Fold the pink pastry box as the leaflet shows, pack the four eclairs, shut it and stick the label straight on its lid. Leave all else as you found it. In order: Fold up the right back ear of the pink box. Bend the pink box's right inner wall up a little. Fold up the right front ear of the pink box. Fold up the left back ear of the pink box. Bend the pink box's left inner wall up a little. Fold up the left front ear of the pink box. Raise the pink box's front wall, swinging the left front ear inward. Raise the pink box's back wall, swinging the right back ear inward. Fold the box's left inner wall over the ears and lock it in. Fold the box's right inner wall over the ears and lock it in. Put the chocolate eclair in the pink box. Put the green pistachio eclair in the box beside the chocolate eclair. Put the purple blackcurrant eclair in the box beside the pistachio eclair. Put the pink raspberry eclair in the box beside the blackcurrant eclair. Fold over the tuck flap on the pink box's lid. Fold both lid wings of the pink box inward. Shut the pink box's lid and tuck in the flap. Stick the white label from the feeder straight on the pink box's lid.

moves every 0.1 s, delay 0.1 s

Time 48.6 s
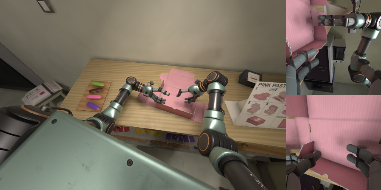C556 R566652349458590512587543475050t500467643i512534644m488534644e564607267 L532641341591512460509401493073t500549646i512457647m488461647e450625291

R525491513498500486500t500499495i500499493m500499493 Li500480496m500474495
R529496513500501486500t500503494i500497493m500497493 Li500480496m500473495
R535501514501501486500t500502497i500496494m500496493 Li500480496m500472494
R539506514503501486500t500503496i500496496m500496496 Li500480496m500471494
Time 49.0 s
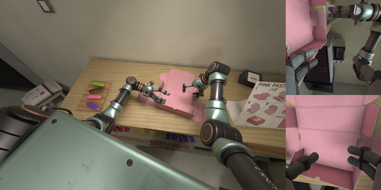C556 R578648355480597510594522474052t500464634i512533633m488534634e567598275 L533641341591511460509401492076t500549646i512454647m488459647e450625291

R540508515504501486500i500496498m500495498 Lm500470494
R538508514504501486500t500502497i500496499 Lm500469494
R525504509502500491500t500503499 Lm500469493
R510502503501500496500t500503499 Lm500468493
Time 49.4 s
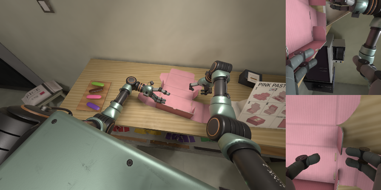C556 R594651361499599514596505473045t500467630i512529630m488529631e571594277 L533641341591511460509401492078t500549646i512452647m488457647e450625291

R501500501t500504500m500499500 Lm500467493
Rt500502500i500498500m500497500 Lm500467492
Ri500500501m500499500 Li500482497m500466492
Lm500466492
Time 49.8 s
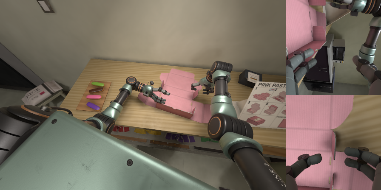C556 R596651361501599515596503473040t500470630i512527630m488527631e571594277 L533640341591511460508401492078t500549645i512451646m488456647e450625291

R500501501i500501500m500501500 Li500483497m500465491
R500502502 Lm500465491
Li500485497m500464491
hold
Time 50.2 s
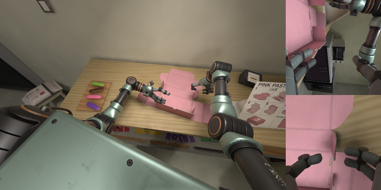C556 R595651361501599515596503473040t500470630i512528631m488528631e571593277 L533640341591510460508401493080t500549646i512449647m488455647e450625291

Li500486496m500463490
Li500487497
R500505501500501500500t500502500i500499500m500499500
R501515501500503500500t500504499i500497499m500497499 Li500487497m500463489
R501523501500505500500t500503500i500498500m500498500 Li500488497m500462489
R502526500499506500500t500504498i500497499m500497499
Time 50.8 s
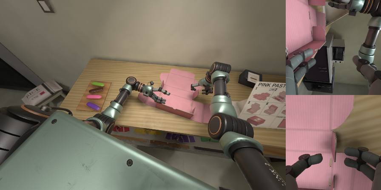C556 R596655362501599515596503471037t500473629i512527630m488527630e571593278 L533640341591510460508401493079t500549646i512450647m488455647e450625291

R502521500500505500500t500501500i500498500m500498500 Li500488497
R501512500t500501500 Lm500461488
Rt500505498i500495498m500494498
Rt500499500i500499500m500499500 Li500488498m500460488
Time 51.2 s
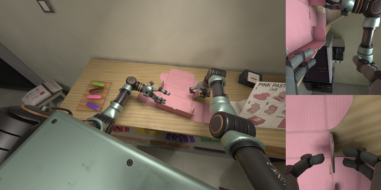C556 R596662361502599515594503465032t500475629i512524630m488524630e572592278 L533640341591511460508401493079t500549646i512451646m488455647e450625291

R500500501t500503499i500497499m500497499
Rt500502501i500497501m500497501 Lm500460488
Rt500503501
Rt500503501i500497501m500496501 Lm500460487
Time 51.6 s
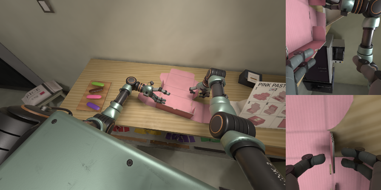C556 R596662362502599515594503465025t500478629i512521630m488520630e572592278 L533640341591510460508401493079t500549646i512451646m488454647e450625291

Rt500503501i500496501m500496501 Li500489498
Rt500503500i500496500m500495500
Rt500503500i500495500m500495500 Lm500460487
Rt500504500i500495500m500495500
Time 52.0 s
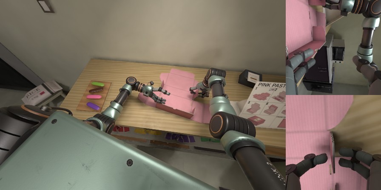C556 R596662362502599515594503465018t500481629i512517630m488516631e572592278 L533640341591510461508401493080t500549646i512451646m488454647e450625291

Ri500495500m500495500 Li500490498
Rt500504500i500495500m500495500
Rt500504500i500495500m500495500
Rt500504500i500495500m500495500
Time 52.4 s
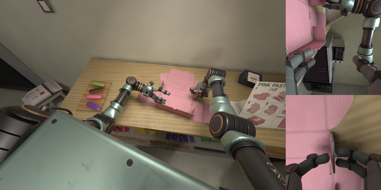C556 R596662362502599515594503465008t500486630i512511630m488510631e572592278 L533640341591510461509401493079t500549646i512451646m488454647e450625291

Rt500504500i500495500m500495500 Li500490499
Rt500504500i500495500
R499501501502500500500t500501499i500499500m500499500
R498501498506500498500t500505496i500496497m500496497
